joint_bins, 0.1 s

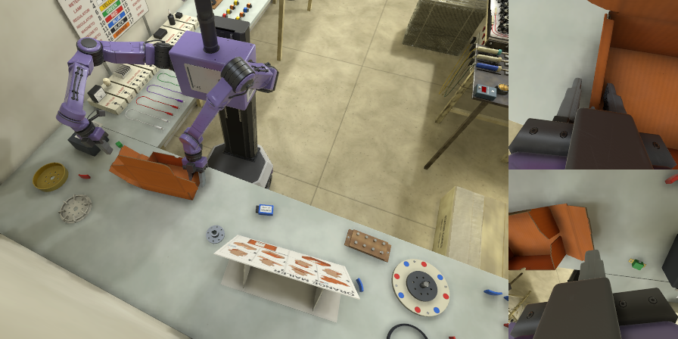R joints 122 53 58 88 -30 -98 51, 542 -279 153, -2 21 -98, 11 -97 -21, 0. L joints 136 -1 33 112 -73 -46 112, 502 88 25, 43 16 -89, 10 -99 -13, 36. Torso joints 713. Base. Camera 967 559 1105, -48 -21 -85, -35 94 -3

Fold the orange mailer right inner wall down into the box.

128 128 128 128 128 128 128 0 128 128 128 128 128 128 128 99 128 128 128 128
